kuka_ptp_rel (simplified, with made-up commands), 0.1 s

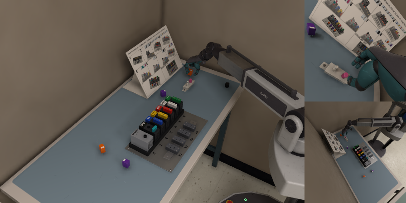R joints 52 86 194 22 -55 -40, 569 -558 86, 0 0 -100, 94 -35 0, 32, tips 15 24 122, 24 72 123, 6 72 123, -9 32 78, -18 32 70. Torso joints 698. Base. Camera 448 968 1142, 18 -74 -65, -97 -24 1

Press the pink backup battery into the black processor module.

PTP_REL {A1 0.20, A2 -0.90, A3 0.6, A4 1.25, A5 0.69, A6 -1.36}
GRIP(31.7)
SET_middle({middle_x 0.0, middle_y -1.1, middle_z 0.0})
